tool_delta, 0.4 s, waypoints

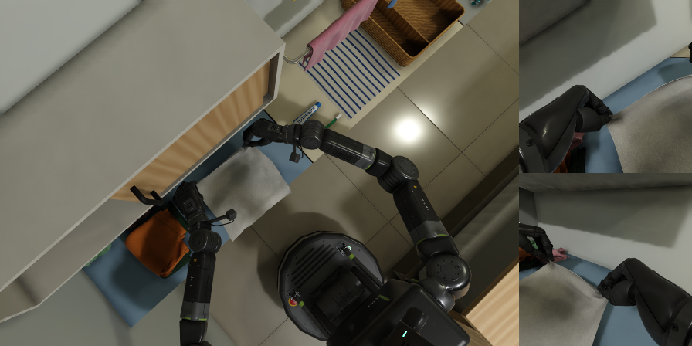R -38 1110 231, -61 74 -27, -75 -42 52, 0, tips 13 48 123, 23 52 126, 1 51 127, -13 47 122, -28 49 109. L -210 1107 94, -9 89 44, 52 42 -75, 0, tips 13 -49 123, 21 -52 126, 2 -47 125, -13 -47 121, -27 -49 109. Base. Camera 1179, 0 99 12, 100 0 0

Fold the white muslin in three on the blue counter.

R496508503497499496500t506527486i496480491m503489494l500500500 L496491503505500501501t506474486i498521490m503508495r500500500l500500500 B500500500
